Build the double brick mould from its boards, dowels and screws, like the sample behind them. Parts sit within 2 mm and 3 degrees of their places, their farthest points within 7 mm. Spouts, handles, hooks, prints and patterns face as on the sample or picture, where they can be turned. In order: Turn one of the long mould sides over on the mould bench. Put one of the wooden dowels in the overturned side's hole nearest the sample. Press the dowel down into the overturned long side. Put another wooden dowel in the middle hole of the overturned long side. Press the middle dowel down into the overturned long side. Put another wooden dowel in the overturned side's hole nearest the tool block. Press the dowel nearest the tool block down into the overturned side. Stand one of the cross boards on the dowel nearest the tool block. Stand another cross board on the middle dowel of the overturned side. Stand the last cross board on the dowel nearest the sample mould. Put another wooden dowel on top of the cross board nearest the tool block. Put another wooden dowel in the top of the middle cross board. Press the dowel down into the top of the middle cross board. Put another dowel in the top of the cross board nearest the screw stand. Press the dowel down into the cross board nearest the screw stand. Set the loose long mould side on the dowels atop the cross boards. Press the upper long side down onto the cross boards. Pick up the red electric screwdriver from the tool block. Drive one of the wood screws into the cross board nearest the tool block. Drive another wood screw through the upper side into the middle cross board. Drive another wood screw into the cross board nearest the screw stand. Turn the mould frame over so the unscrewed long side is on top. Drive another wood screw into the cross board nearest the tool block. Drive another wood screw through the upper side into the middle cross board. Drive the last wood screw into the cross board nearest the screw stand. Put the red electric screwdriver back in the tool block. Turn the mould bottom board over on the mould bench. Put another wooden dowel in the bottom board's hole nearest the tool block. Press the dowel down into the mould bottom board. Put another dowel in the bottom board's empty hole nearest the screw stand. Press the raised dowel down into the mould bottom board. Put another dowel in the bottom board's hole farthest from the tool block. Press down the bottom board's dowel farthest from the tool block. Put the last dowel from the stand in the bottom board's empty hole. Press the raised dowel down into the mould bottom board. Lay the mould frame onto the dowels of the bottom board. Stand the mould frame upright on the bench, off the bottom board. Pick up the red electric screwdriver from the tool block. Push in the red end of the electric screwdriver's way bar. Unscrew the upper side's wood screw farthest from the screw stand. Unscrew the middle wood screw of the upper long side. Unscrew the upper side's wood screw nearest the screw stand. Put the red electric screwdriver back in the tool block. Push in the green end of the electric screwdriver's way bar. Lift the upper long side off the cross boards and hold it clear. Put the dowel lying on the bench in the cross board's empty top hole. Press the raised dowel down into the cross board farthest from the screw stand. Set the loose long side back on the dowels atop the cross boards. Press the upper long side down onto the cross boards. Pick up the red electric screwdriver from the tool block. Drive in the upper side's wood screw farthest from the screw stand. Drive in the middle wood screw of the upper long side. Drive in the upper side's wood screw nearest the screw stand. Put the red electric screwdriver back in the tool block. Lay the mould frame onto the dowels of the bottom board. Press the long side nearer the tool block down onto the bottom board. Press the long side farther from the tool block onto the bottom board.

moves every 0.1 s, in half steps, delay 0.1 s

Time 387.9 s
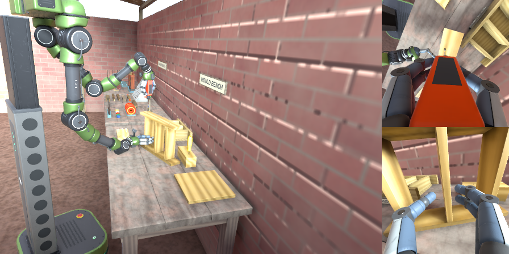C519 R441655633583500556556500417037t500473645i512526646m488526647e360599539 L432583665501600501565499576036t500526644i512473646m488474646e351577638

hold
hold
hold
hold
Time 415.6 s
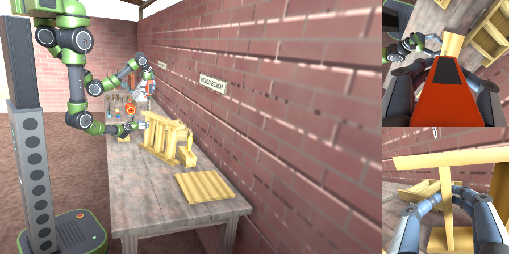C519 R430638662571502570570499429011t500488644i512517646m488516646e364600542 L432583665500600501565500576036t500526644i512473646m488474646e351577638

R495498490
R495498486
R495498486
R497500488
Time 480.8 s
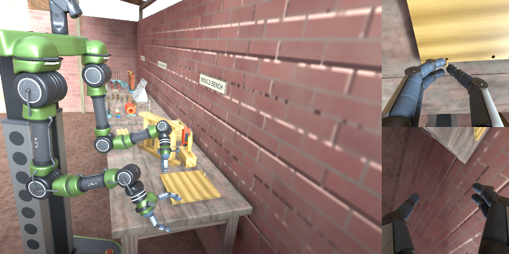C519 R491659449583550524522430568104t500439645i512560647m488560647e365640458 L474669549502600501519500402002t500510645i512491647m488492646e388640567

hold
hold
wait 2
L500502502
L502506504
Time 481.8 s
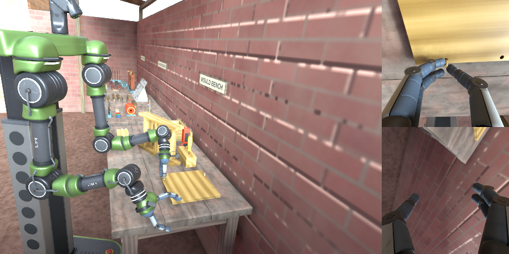C519 R491659449583550524522430568104t500439645i512560647m488560647e365640458 L473675549500600500519500402002t500510645i512491647m488492646e386640567

L498510500
L498508500
L498506500t500499500
hold
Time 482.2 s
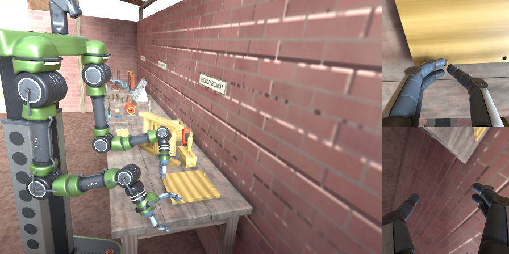C519 R491659449583550524522430568104t500439645i512560647m488560647e365640458 L473677549500600500519500402002t500511645i512492647m488492646e386640567

hold
hold
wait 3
L500502500
hold
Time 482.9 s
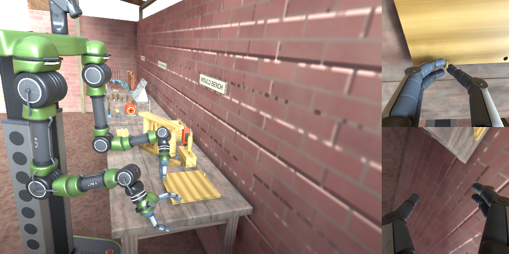C519 R491659449583550524522430568104t500439645i512560647m488560647e365640458 L473677549500600500519500402002t500511645i512492647m488492646e386640567

hold
L498500500
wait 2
Li500501500
L498496500t500501500i500501500
L498480500t500502500i500498500m500498500
L498462502t500503500i500497500m500497500
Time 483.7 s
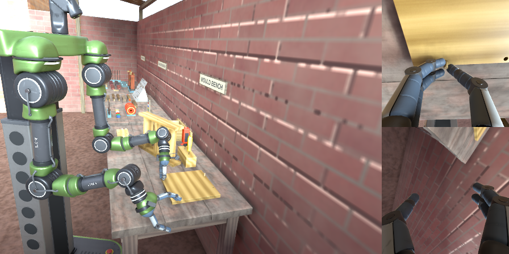C519 R491659449583550524522430568104t500439645i512560647m488560647e365640458 L473677549500600500519500402003t500511646i512491647m488492646e386640567

L501458512
L503468522t500501500i500498500m500498500
L503482522m500498500
hold
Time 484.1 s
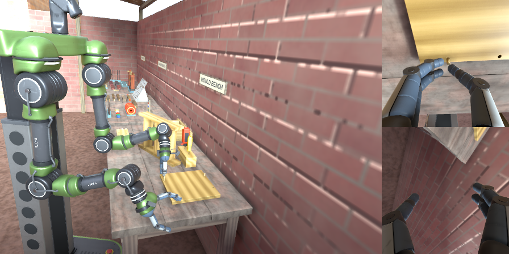C519 R491659449583549524522430568104t500439645i512560647m488560647e365640458 L474671551500600500519500402008t500513646i512489647m488489646e387640567

hold
hold
hold
L498506500
L498512500
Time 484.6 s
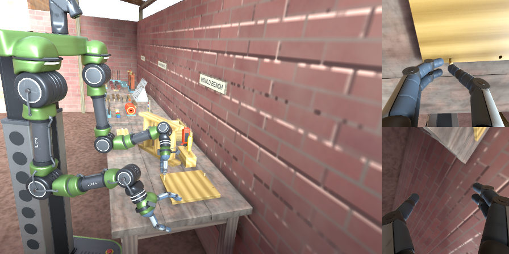C519 R491659449583550524522430568104t500439645i512560647m488560647e365640458 L474671552500600500519500402009t500513646i512488647m488488646e388640567

L498518500
L498520500
L498520498
L498522500
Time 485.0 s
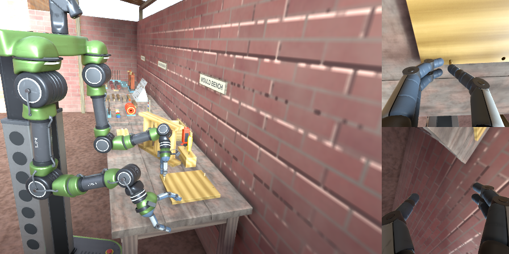C519 R491659449583550524522430568104t500439645i512560647m488560647e365640458 L474673552500600500519500402008t500513645i512488647m488488646e387640567

L498524500
L498526502
L498528502
L498532504t500503502
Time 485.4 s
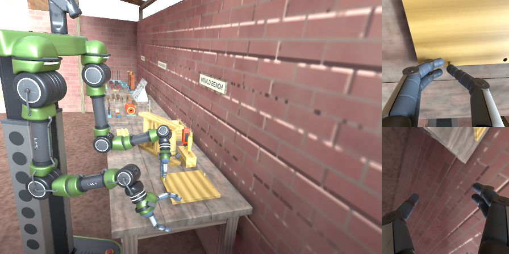C519 R491659449583549524522430568104t500439645i512560647m488560647e365639458 L474675551501600499519499402006t500511644i512488647m488488646e387640567

Lt500504503
L496528506t500505504
L496516508t500506505
L496502508504498504500t500507505
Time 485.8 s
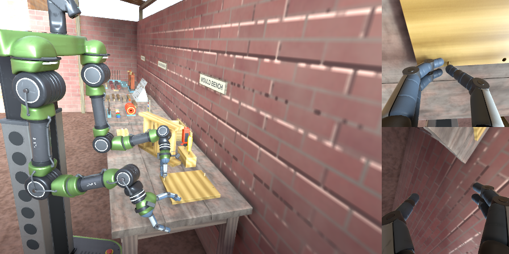C519 R491659448584549524522430568104t500439645i512560647m488560647e365639458 L474676551501600498519498402004t500509643i512488647m488488646e387639567

L496482506t500508505
L498466504t500507504
L498466500
Lt500499499
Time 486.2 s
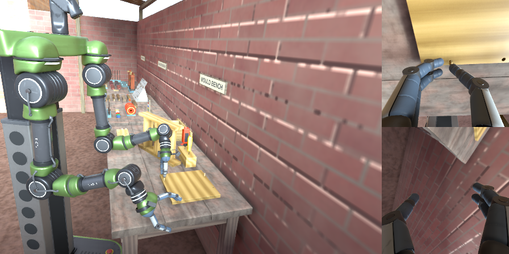C519 R492660449583550524522430568104t500439645i512560647m488560647e366640458 L474672552500600500520500402012t500517648i512488647m488488646e387640567

L496490498t500496497
hold
hold
L527468514505506490500
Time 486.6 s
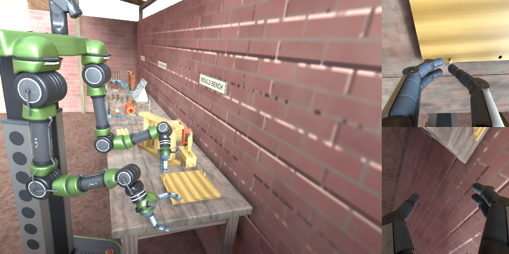C519 R491659449583550524522430568104t500439645i512560647m488560647e365640458 L474670552500600500520500402008t500513646i512488647m488488646e388640567

L554438531511510477500
L579418545514516467500
L587420555518516465500
L588422563522518463500
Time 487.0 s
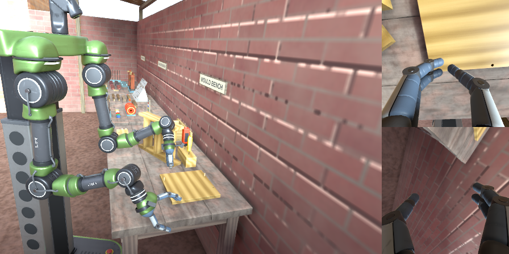C519 R491659449583550524522430568104t500439645i512560647m488560647e365640458 L484661557513599506514504401008t500513645i512488647m488488646e394639567

L584424569524518465500
L579422576526518464500
L573422582526516466500
L567424588528516468500
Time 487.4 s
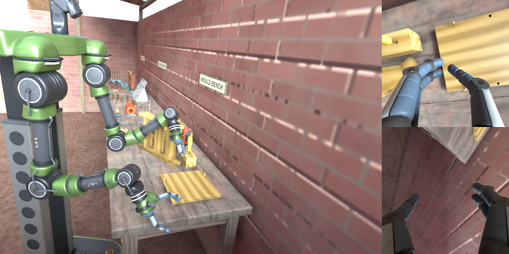C519 R491659449583550524522430568104t500439645i512560647m488560647e365640458 L500647570535592517505516401008t500513645i512488647m488488646e404637569

L560426595530516472500
L552430601533516474500
L544432606535514476500
L537438612535514480500
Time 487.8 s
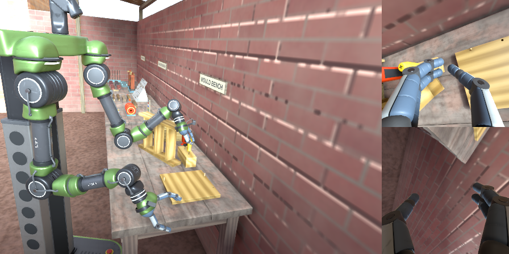C519 R491659449583550524522430568104t500439645i512560647m488560647e365640458 L511634587552581528499533406008t500513645i512488647m488488646e412634573

L529442617537516482500
L521448623537516486500
L513454627537516490500
L504462630538518494500
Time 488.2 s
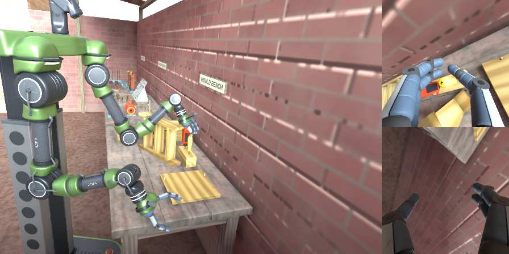C519 R491659449583550524522430568104t500439645i512560647m488560647e365640458 L516624608563568538495553415008t500513645i512488647m488488646e418631579

L496466632538518496500
L486474633536520498500
L480480633536522502500
L472488632536524504500
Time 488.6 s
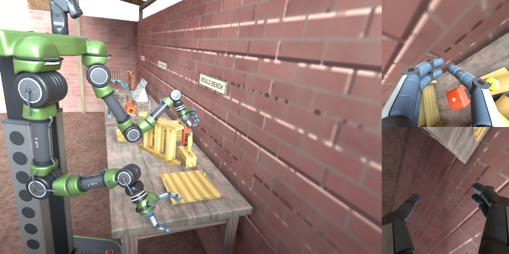C519 R491659449583550524522430568104t500439645i512560647m488560647e365640458 L516619631569557544487570430008t500513645i512488647m488488646e420629587

L464494632534526506500
L455500629533528508500
L447506629533528510500
L441512624531530512500
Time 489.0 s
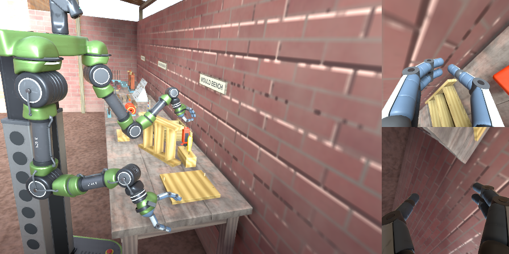C519 R491659449583550524522430568104t500439645i512560647m488560647e365640458 L510618655574551543474582448008t500513645i512488647m488488646e419627596

L433516620531532514500
L427520614529534516500
L418522611527534518500
L412528603525534519500
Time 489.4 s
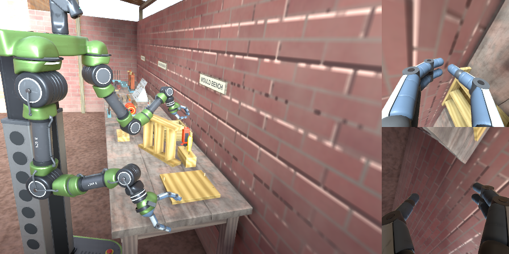C519 R491659449583550524522430568104t500439645i512560647m488560647e365640458 L499621676578550537459586470008t500513645i512488647m488488646e415625605

L408530598525534519500
L403532592523536521500
L399534586521536523500
L395536580519534523500
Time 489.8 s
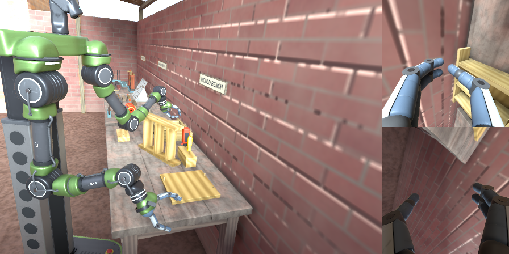C519 R491659449583550524522430568104t500439645i512560647m488560647e365640458 L483627693579555527445583493008t500513645i512488647m488488646e409623613

L390538575517532523500
L388540569517530525500
L386540565516530527500
L383540561514530527500
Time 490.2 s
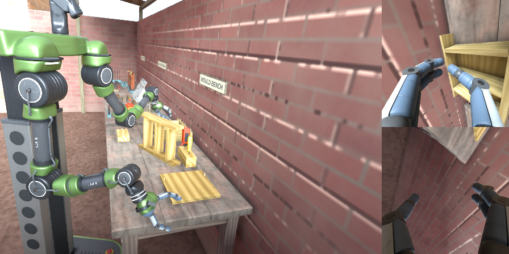C519 R491659449583550524522430568104t500439645i512560647m488560647e365640458 L464635706575563518434574513008t500513645i512488647m488488646e403620620

L383542557512528529500
L381542553512526529500
L381542549510524531500
L378542543508522534500
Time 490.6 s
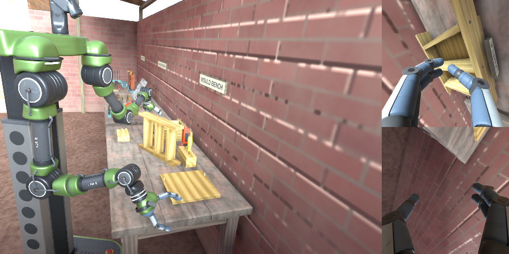C519 R491659449583550524522430568104t500439645i512560647m488560647e365640458 L444643716566574511427561530008t500513645i512488647m488488646e398617626

L378542541506520536500
L376542537504520536500
L376542535504518538500
L374538531502516540500
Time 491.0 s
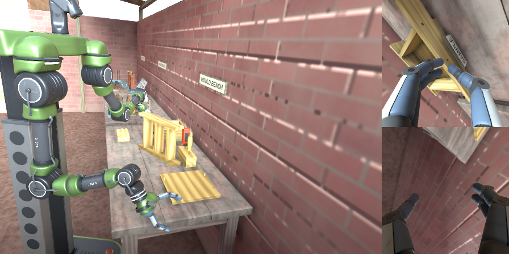C519 R491659449583550524522430568104t500439645i512560647m488560647e365640458 L422651724550586505420544542008t500513645i512488647m488488646e393614630

L375538527502516542500
L373536523500514542500
L381534521500512542500
L415522513500508530500
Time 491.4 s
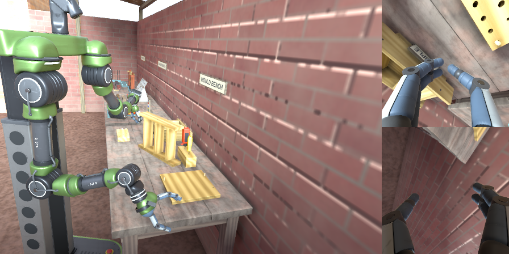C519 R491659449583550524522430568104t500439645i512560647m488560647e365640458 L397659729525597502416521550008t500513645i512488647m488488646e388611634

hold
L486500501
hold
hold
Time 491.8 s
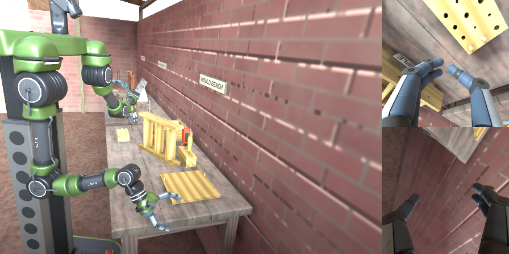C519 R491659449583550524522430568104t500439645i512560647m488560647e365640458 L392660730518598501416515552008t500513645i512488647m488488646e387611635

hold
hold
hold
L500496496
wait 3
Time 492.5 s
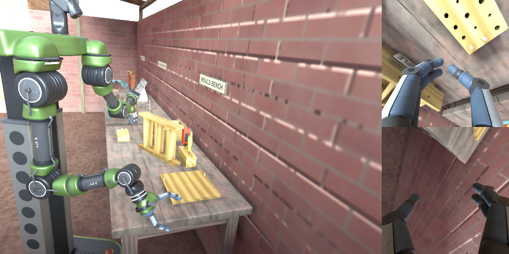C519 R491659449583550524522430568104t500439645i512560647m488560647e365640458 L392660730518598501416515552008t500513645i512488647m488488646e387611635

L458508504499504516500
L424520510498508530500
L418540511498508532500
L440552507499506524500
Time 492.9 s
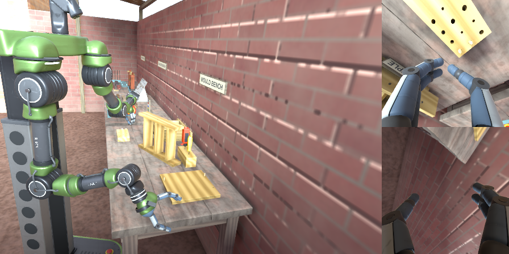C519 R491659449583550524522430568104t500439645i512560647m488560647e365640458 L384663731508600500416507554008t500513645i512488647m488488646e387610635

L468542502
L486520499
hold
L498500496
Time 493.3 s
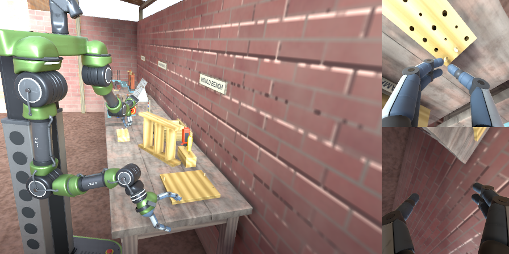C519 R491659449583550524522430568104t500439645i512560647m488560647e365640458 L378669732500600500417500556008t500513645i512488647m488488646e386609636

hold
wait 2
L498504498
L496508498
L496514498
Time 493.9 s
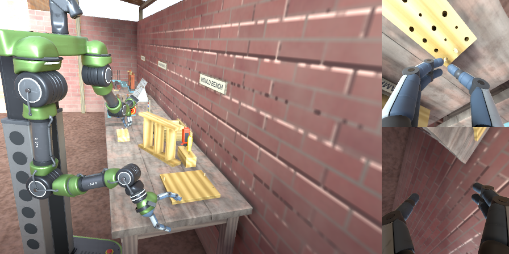C519 R491659449583550524522430568104t500439645i512560647m488560647e365640458 L378669732500600500417500556008t500513645i512488647m488488646e386609636

L496516498
L498516498
L498514498
L498510498
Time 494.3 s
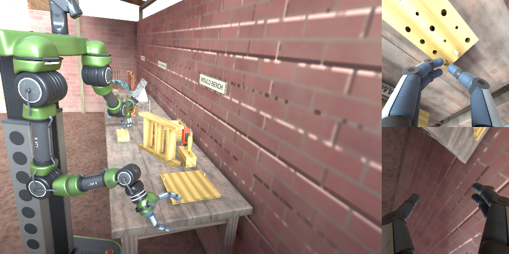C519 R491659449583550524522430568104t500439645i512560647m488560647e365640458 L378672732500600500417500556008t500513645i512488647m488488646e386609636

L498508498
hold
hold
hold
